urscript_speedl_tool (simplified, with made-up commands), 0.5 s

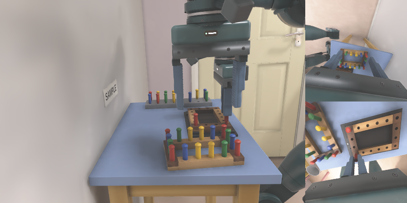R 177 197 540, 0 100 0, 7 0 100, 11. L 84 110 351, 0 100 -1, -100 0 7, 80. Base. Camera 1001, -2 29 96, 100 7 0

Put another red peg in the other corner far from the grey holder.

right: speedl(in_tool([-0.001, 0.001, 0.028, 0.00, 0.00, 0.00]), a=5)
right: rq_move(255)
left: speedl(in_tool([0.000, 0.000, 0.000, 0.00, 0.00, 0.00]), a=5)
left: rq_move(69)
set_base([0.000, 0.000, 0.000])
